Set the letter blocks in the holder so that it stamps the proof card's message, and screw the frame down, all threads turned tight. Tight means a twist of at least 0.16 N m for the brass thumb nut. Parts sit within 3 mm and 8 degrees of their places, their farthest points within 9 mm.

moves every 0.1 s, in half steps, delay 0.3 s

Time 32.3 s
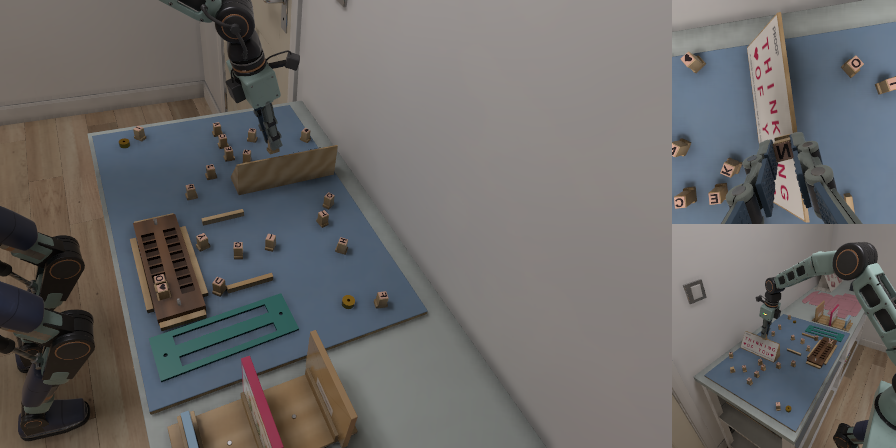C546 R486659462523596514551500414017e392555436

R443514402499506502500
R444516404499506502500
R442516403
R443516402499504502500
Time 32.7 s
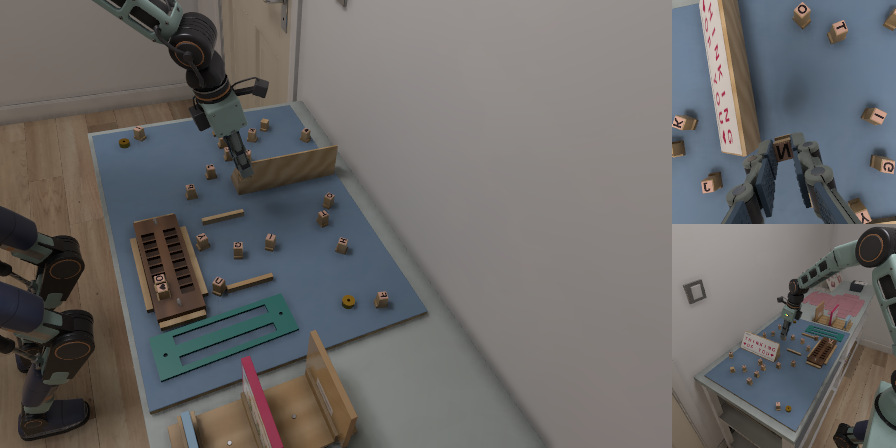C546 R473662440523596513548500412017e383547426

R444518404499506502500
R445520410500506500500
R454518421500504500500
R465514438
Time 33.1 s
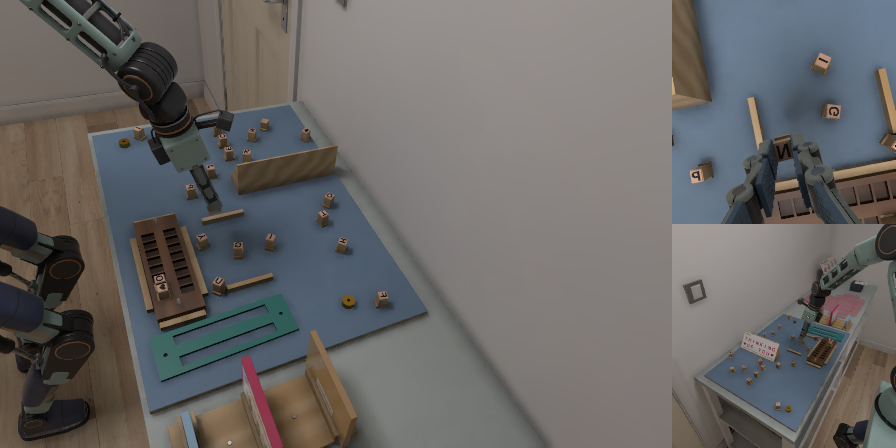C546 R461665418524596512544500410017e376543417

R476514460499502502500
R485512476
R493508488
R498504496
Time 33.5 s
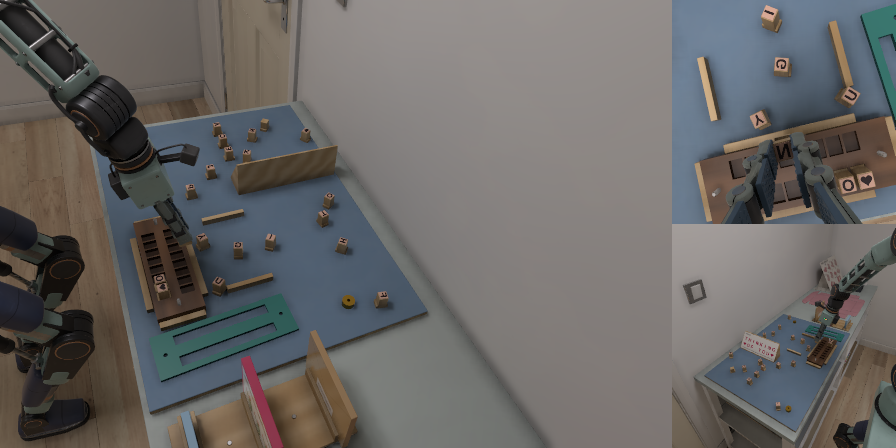C546 R451669401524596511542500409017e371542409

R500502500
hold
hold
R501512498
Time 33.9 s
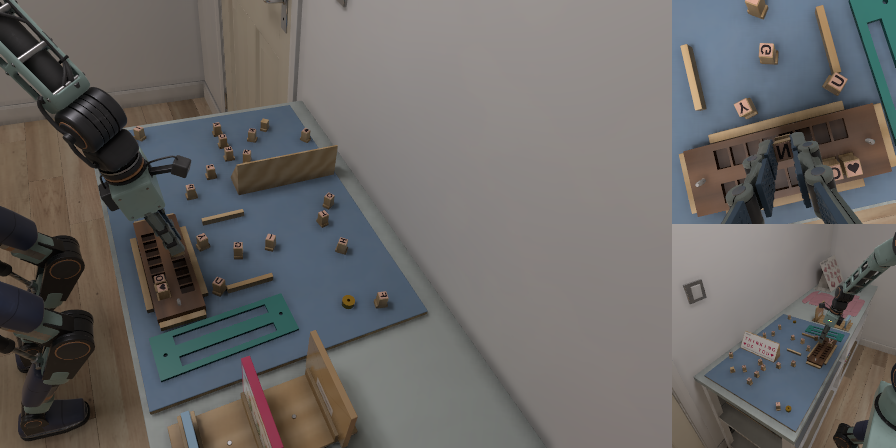C546 R449671397524597511541500409017e371543408

R503524499499502502500
R503530499
R502526501
R499520502
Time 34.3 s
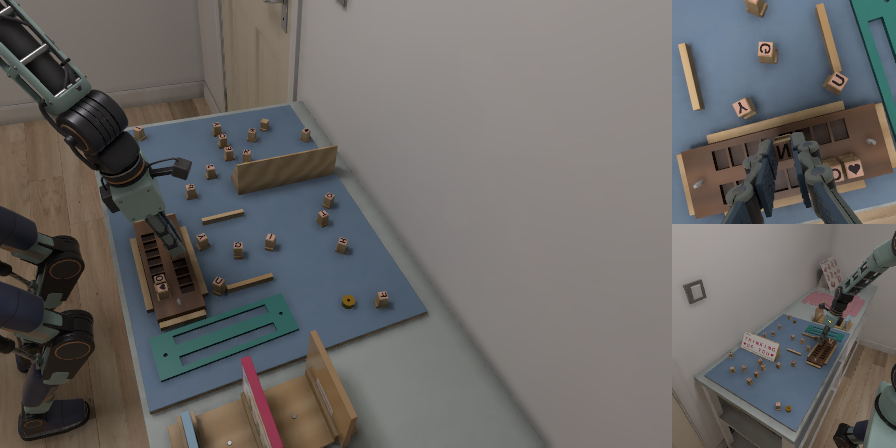C546 R449673397523597510541500409017e371543407

R500516500
R500514500
R500512500
R500508500
